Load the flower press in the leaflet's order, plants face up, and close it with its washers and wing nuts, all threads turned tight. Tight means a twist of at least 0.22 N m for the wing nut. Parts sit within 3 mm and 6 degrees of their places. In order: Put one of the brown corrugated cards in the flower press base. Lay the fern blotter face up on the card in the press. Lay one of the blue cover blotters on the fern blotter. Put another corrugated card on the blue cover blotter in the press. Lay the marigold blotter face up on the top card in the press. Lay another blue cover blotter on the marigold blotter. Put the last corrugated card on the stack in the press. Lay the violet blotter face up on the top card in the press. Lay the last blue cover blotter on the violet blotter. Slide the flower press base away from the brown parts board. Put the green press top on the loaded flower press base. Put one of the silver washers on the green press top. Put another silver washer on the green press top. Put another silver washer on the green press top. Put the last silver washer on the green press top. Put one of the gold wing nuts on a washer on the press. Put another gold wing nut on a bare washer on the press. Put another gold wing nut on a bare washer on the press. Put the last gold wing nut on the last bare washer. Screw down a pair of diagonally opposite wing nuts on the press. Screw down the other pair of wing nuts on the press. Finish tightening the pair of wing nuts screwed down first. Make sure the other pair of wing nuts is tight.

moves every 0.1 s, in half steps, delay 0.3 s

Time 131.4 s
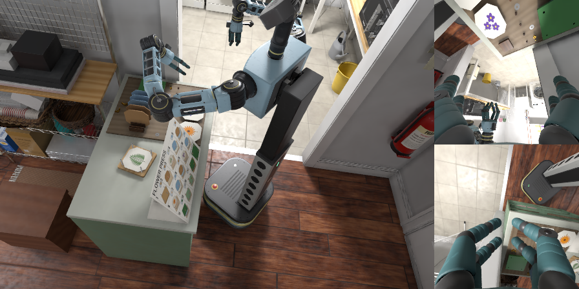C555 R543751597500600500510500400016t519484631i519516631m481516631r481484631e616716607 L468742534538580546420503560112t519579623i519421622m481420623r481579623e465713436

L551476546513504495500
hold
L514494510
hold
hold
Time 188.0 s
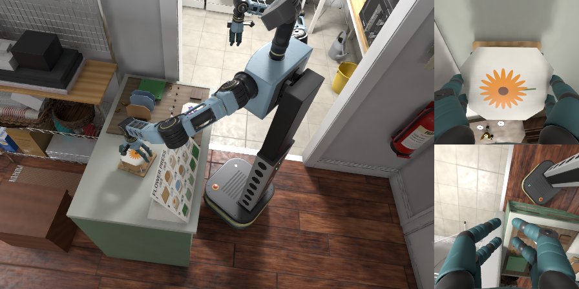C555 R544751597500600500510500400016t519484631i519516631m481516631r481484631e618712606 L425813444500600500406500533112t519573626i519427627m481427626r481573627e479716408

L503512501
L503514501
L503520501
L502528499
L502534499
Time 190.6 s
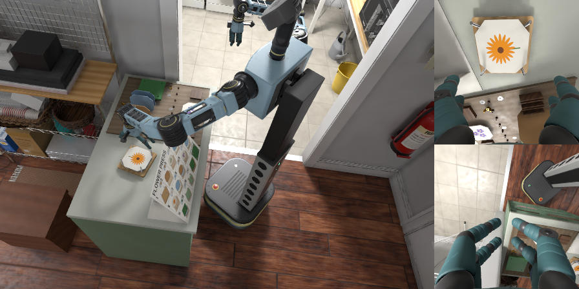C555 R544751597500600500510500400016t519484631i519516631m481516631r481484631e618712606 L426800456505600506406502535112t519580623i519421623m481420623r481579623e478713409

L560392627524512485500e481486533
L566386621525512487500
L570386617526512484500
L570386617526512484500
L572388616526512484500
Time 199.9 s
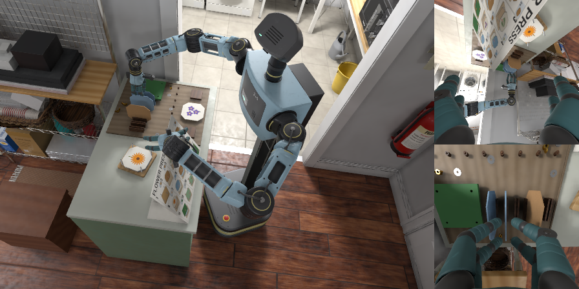C555 R420790527500600500491500400014t519485631i519515631m481515631r481485631e491722553 L471733414477571566406500467112t519580623i519421623m481420623r481579623e550711342

R503526499t500505500i500495500m500495500r500504500
hold
R504504500500500500500t500505500i500495500m500495500r500505500
Rt500505500i500495500m500495500r500505500
Rt500505500i500495500m500495500r500505500
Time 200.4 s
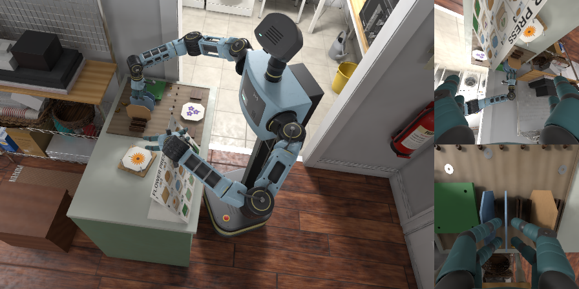C555 R420799527500600500490500401013t519486631i519514631m481514631r481485631e491725551 L471733414477571566406500467112t519580623i519421623m481420623r481579623e550711342

R503498499t500505500i500495500m500495500r500505500
Rt500499500i500499500m500499500r500502500
Rt500505497i500491496m500491496r500507497
Rt500511494i500484491m500484491r500515492
Rt500515493i500479488m500479488r500520489
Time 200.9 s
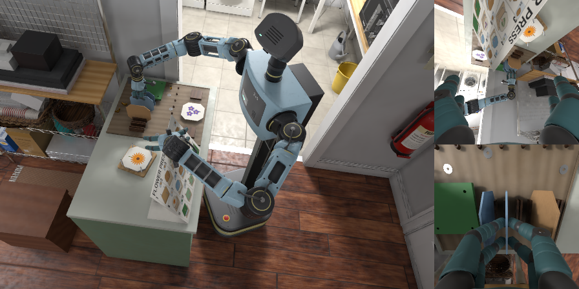C555 R420800527500600500490500401000t519492632i519508632m481508632r481492631e491725550 L471733414477571566406500467112t519580623i519421623m481420623r481579623e550711342

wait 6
R503494499
R503482499
R503464499
R504440498498500499500
R509416494496498500500
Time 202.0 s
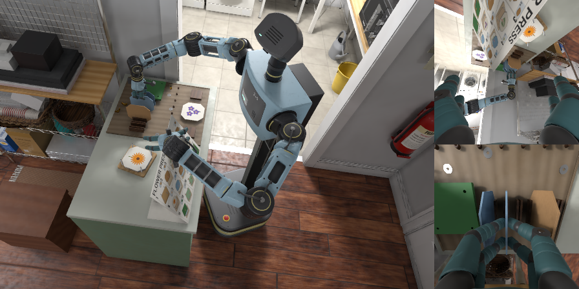C555 R420800527500600500490500400000t519493631i519507631m481507631r481493631e491725550 L471733414477571566406500467112t519580623i519421623m481420623r481579623e550711342

R519398484488496497500
R532388470480494495500
R547378454466490491500
R562374440455488489500
R570370430447486487500
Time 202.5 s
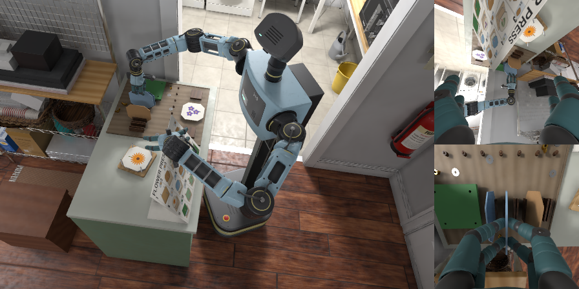C555 R421788526500600498491498400000t519493631i519507631m481506631r481493631e492721554 L471733414477571566406500467112t519580623i519421623m481420623r481579623e550711342

R576368425443484486500
R579366424441482485500
R580368422441482485500
R578372421442482484500
R574378416446484486500e513484513
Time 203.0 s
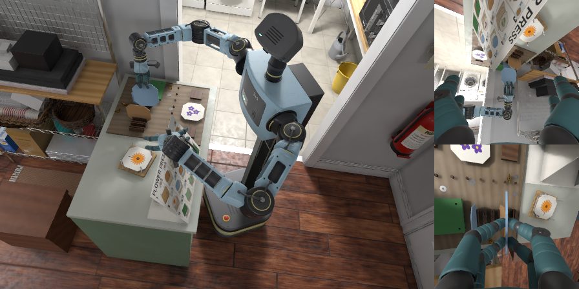C555 R432764514507595471497471404000t519494631i519507631m481506631r481493631e498715562 L471733414477571567406500467112t519580623i519421623m481420623r481579623e550711342

R568398408452484490500e502490504
R561422396462486493500e492500493
R552452384475486499500e477512479
R545474373485488502500e464516467
R540486365490490505500
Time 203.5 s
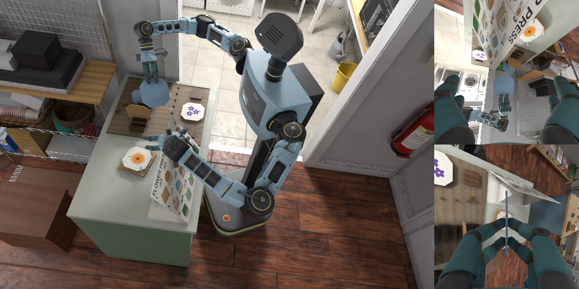C555 R446740498519578440503439421000t519494631i519507631m481506631r481493631e502711567 L471733415477571566406500467112t519580623i519421623m481420623r481579623e550711342

R536492363493490508500
R536494363495490509500
R536496363495490509500
R538496361495490509500
R538496364495492509500
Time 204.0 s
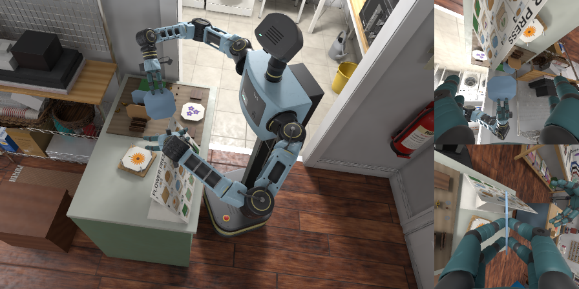C555 R454734473523571434510431429000t519494631i519507631m481506631r481493631e496714561 L471734414477571566406500467112t519580623i519421623m481420623r481579623e550711342

R535496369495492509500
R533496380495492509500
R527496402
R522498429497496505500
R513498459
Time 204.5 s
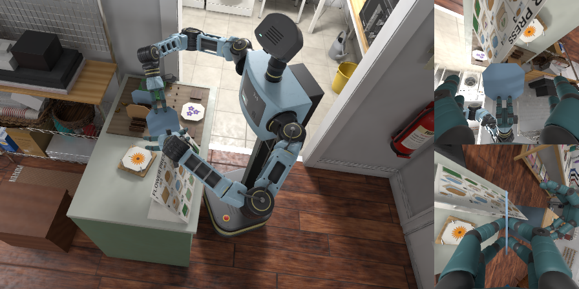C555 R461733447524571434519430431000t519494631i519507631m481506631r481493631e486717546 L471733414477571566406500467112t519580623i519421623m481420623r481579623e550711342

hold
Rt500512494r500520489
hold
hold
hold
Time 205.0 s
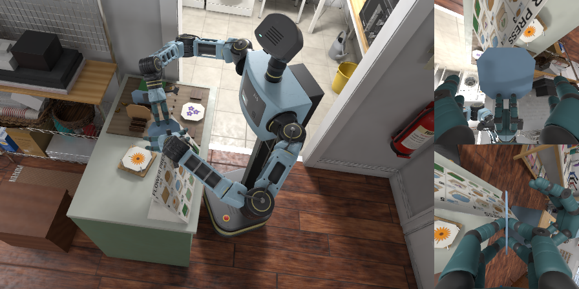C555 R464733433524571434523430433000t519494631i519507631m481506631r481493631e481718536 L471733414477571567406500467112t519580623i519421623m481420623r481579623e550711342

L500506507
L498514515503500499500
L492528528503502499500
L489538538505502499500
L487544541
L488542542
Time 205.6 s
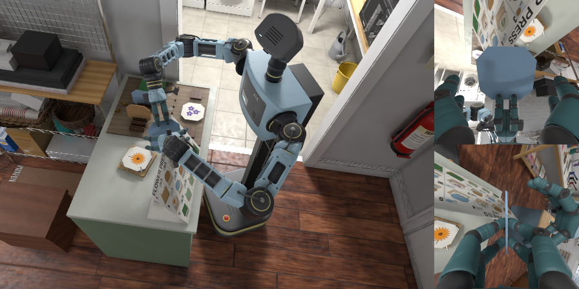C555 R464733433523571433523429433000t519493631i519507631m481506631r481493631e481718536 L471734415477571567406500467112t519580623i519421623m481420623r481579623e550711343

L491534534
L495526527
L499516518
L501508510
hold
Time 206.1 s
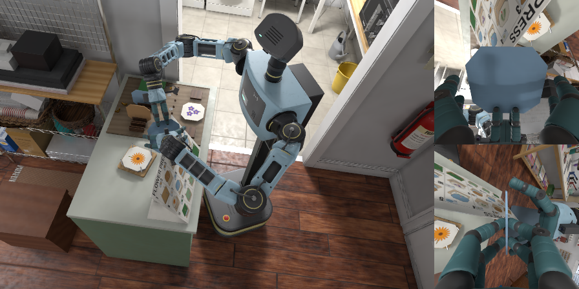C555 R464733433523571433523429433000t519493631i519507631m481506631r481493631e481718536 L468742422478569569405502468112t519580623i519421623m481420623r481579623e546715346

hold
hold
Lt500489507i500511507m500512507r500489507
hold
Lt500499501i500503502m500503502r500499501
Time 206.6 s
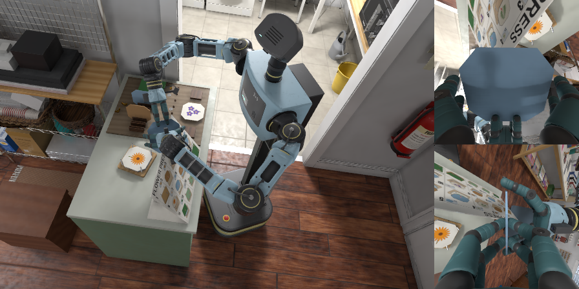C555 R464733433523571433523429433000t519493631i519507631m481506631r481493631e481718536 L467744425478569569405502468112t519580623i519421623m481420623r481579623e545716347

Lt500498500i500506502m500506502r500496501
Lt500496501i500508503m500508503r500494502
Lt500493503i500509504m500509504r500492504
Lr500492504
hold
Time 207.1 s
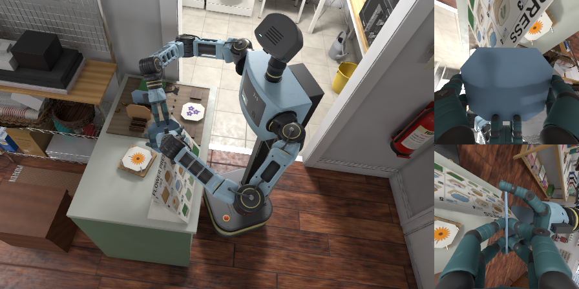C555 R464733433523571433523429433000t519493631i519507631m481506631r481493631e481718536 L467744424478569569405502468112t519574626i519427627m481426626r481574626e545716347

Lm500509504r500493503
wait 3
Rt500506497i500490495m500490495r500511495
Rt500501500i500501500m500499500r500499500
Rt500498500i500502500m500502500r500498500
Rt500496500i500504500m500504500r500496500
Rt500492500i500507500m500508500r500492500
Rt500492500i500507500m500508500r500492500
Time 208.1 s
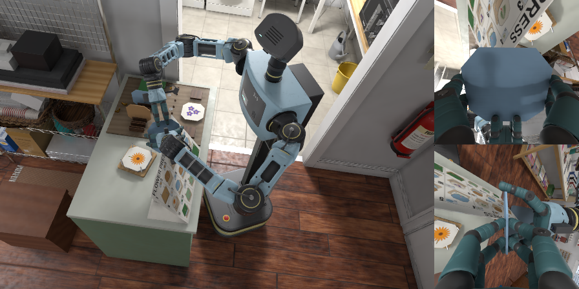C555 R464733433523571433523429433000t519493631i519508631m481508631r481492631e481718536 L467744424478569569405502468112t519573627i519427627m481427627r481573627e545716347

Rt500495500i500505500m500505500r500495500
hold
hold
R503498502
R499490509
R496476521
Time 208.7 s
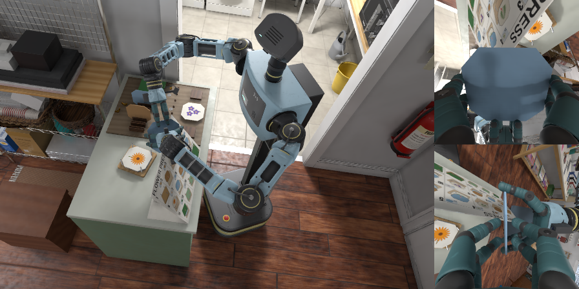C555 R464733433523571433523429433016t519484631i519516631m481516631r481484631e481718536 L467744424478569569405502468112t519573627i519427627m481427627r481573627e545716347

R486472543503502502500 L503500499
R475480564509504501500 L505500496498500499500
R458506584518508501500t500501500i500499500r500501500 L511502481490498497500
R445544602527512502500 L523506458477496491500
R435578610534516502500 L539514425463494484500
R431598617538518502500 L552520396447490475500
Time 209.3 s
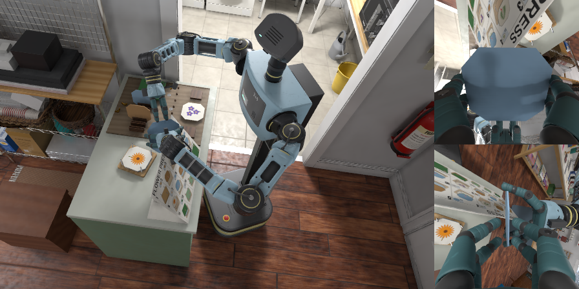C555 R463730437523571434523430432016t519484631i519516631m481516631r481484631e482716539 L467744424478569569405502468112t519573627i519427627m481427627r481573627e545716347

R427608620542520504500 L561522373438488471500
R426610621542520504500 L563520362433486468500
R425612623545520504500 L560514363433486471500
R425612623545520504500 L554506369435486472500
R426612621545520504500 L545500384442488476500
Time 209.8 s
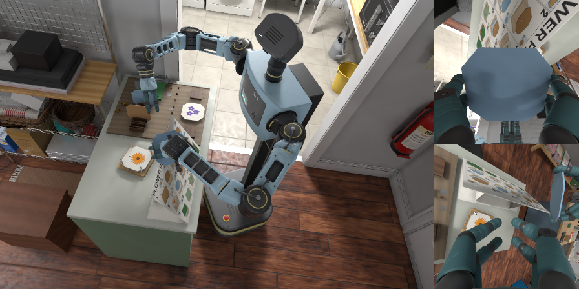C555 R449743460516584448515446417015t519485631i519515631m481516631r481485631e486715547 L474748409483586548407503462112t519573627i519427627m481427627r481573627e549710343

R428610618544520505500 L534496406452490483500
R430608614541520506500 L524498433466492486500
R433604609540518508500 L515498460479496492500
R440598602536518510500 L510498480
R446590593533516511500
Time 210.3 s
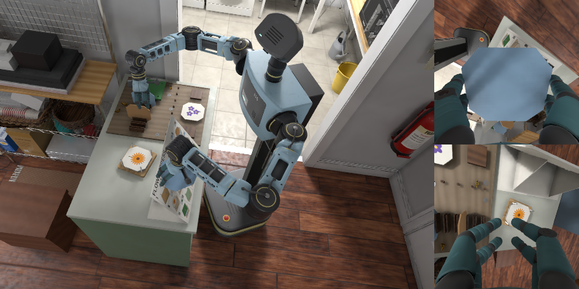C555 R435763481509595470505469405014t519485631i519515631m481516631r481485631e487717549 L484750386495599513411502454112t519573627i519427627m481427627r481573627e553703341

R455574578527514509500
R467556557522510506500 L504500500498500499500
R480536537515508507500 L503500499
R490520520 Lt500494503i500506503
R498508508505502503500
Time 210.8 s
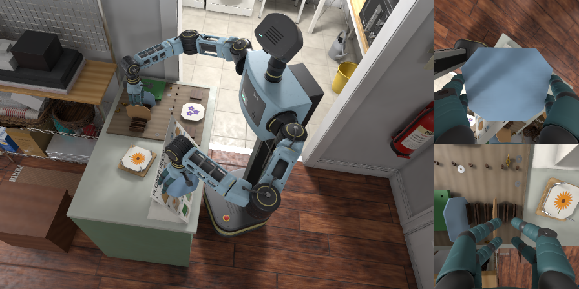C555 R421784504503600494493494400014t519485631i519515631m481516631r481485631e486720546 L486750379500600501413500451112t519573627i519427627m481427627r481573627e553702340

hold
hold
hold
R502518501
R501536503
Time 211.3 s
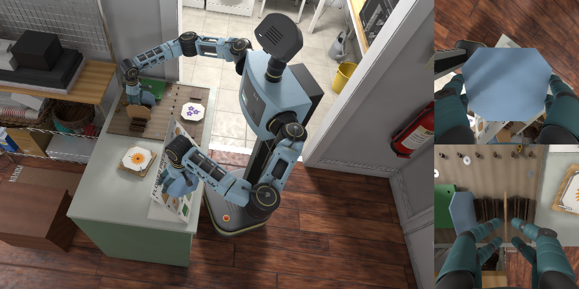C555 R418789509500600500490500400014t519485631i519515631m481516631r481485631e486721544 L486750379500600500413500451112t519572627i519427627m481427627r481573627e552702341

R501552503
R502556504
R503546502499500502500
R504530500
L504498500
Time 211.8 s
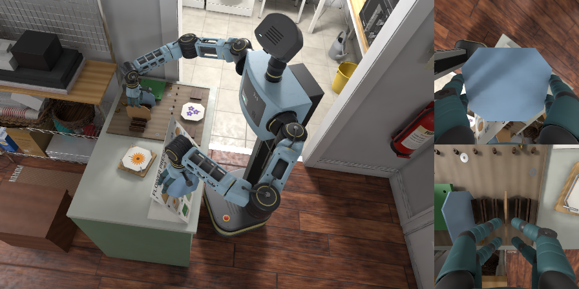C555 R418795509500600500490500400014t519485631i519515631m481516631r481485631e485723543 L486750379500600500413500451112t519572627i519427627m481427627r481573627e552702341

Rt500504500i500495500m500494500r500505500
hold
Rt500504500i500495500
Rt500505500i500495500m500494500r500505500
Ri500495500m500494500r500505500
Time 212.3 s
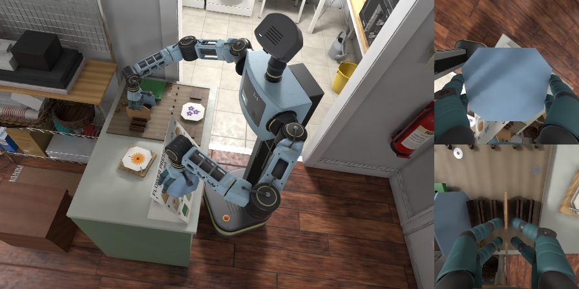C555 R418800509500600500490500400011t519487631i519513631m481514631r481487631e486725541 L486750379500600500413500451112t519572627i519427627m481427627r481573627e553702341

Rt500505500i500495500m500494500r500505500
Rt500502499i500496498m500496498r500504498
Rt500507496i500488494m500488493r500511494
Rt500512494i500481489m500481489r500519490
Rt500513493i500480488m500479488r500520489
Rt500512494i500481489m500480489
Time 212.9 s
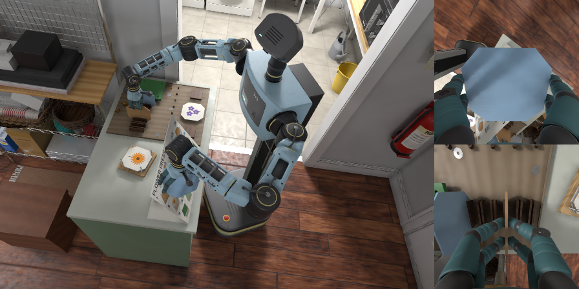C555 R418800509500600500490500400001t519491631i519508632m481508632r481491631e486725541 L486750379500600500413500451112t519572627i519427627m481427627r481573627e553702341

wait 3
R502496501
R502486501
R503472499
R503448499
R505428499498498499500
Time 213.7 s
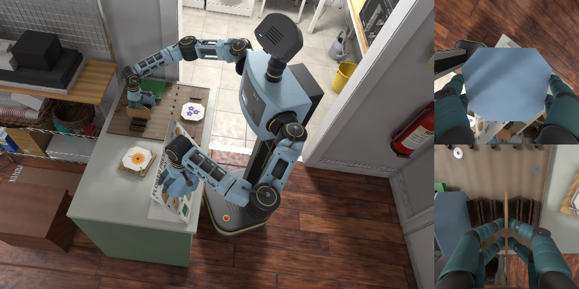C555 R418800509500600500490500400000t519492630i519507631m481507631r481492631e486725541 L486750379500600500413500451112t519572627i519427627m481427627r481573627e553702341

R515406495492498498500
R529390492483494494500
R548378482469492493500
R565368478457488490500
R578362472447486487500
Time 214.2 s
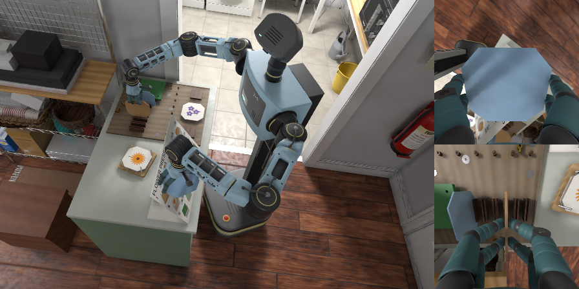C555 R419788508500600498491498400000t519492630i519507631m481507631r481492631e486722545 L486750379500600500413500451112t519572627i519427627m481427627r481573627e553702341

R584360469442484484500
R588358467439482484500
R588358467439482484500
R587364461441482485500
R584374455444482485500
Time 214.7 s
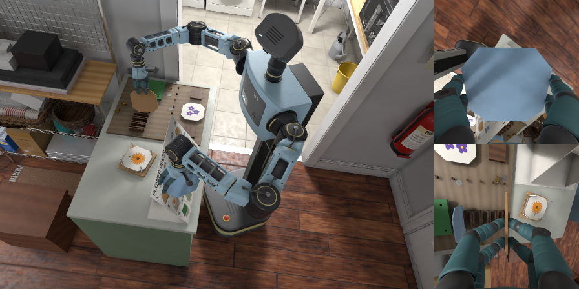C555 R432762503508595469497469405000t519492630i519507631m481507631r481492630e493715558 L486750379500600500413500451112t519572627i519427627m481427627r481573627e553702341

R575398438453484488500e517482518
R563424419464484494500
R552452396475486499500
R545474380485488502500
R540486370490490505500
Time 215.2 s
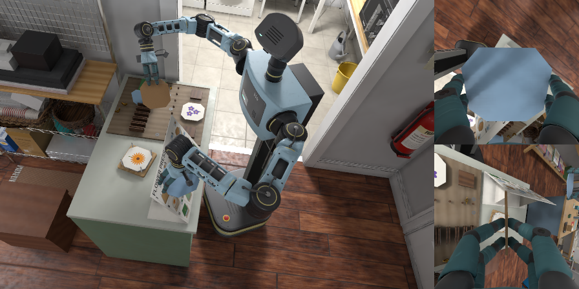C555 R448738493520577439503438422000t519492630i519507631m481507631r481492630e501710566 L486749379500600500413500451112t519572627i519427627m481427627r481573627e552702341

R537494366493490508500
R537496366493490508500
R537496366495490509500
R537496366495490509500
R535496365495490509500
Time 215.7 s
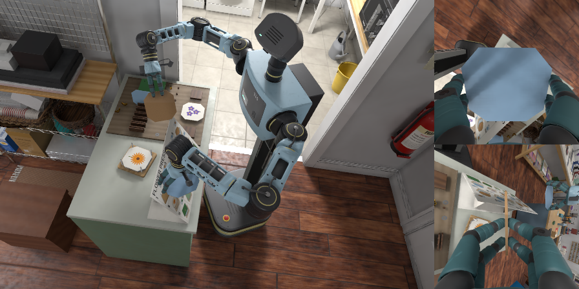C555 R455734473523572435510431428000t519492630i519507631m481507631r481492630e496711561 L486750379500600500413500451112t519572627i519427627m481427627r481573627e552702341

R534496371495492509500
R532496382495492509500
R527496406
R522496434495496504500
R514498462496498502500
